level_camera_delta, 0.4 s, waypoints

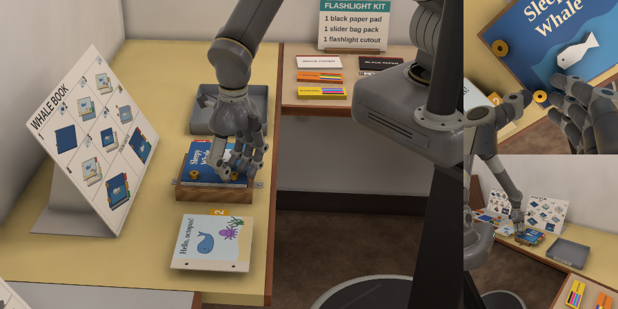R -1 725 1131, 0 100 0, 70 0 71, 24, tips 0 -25 176, 30 22 178, 0 23 178, -30 23 178. Base. Camera 804, -1 52 85, 100 1 0

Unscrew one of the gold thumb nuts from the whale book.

R501502499500587500491t500504500i500497500m500497500r500496499 B500500500
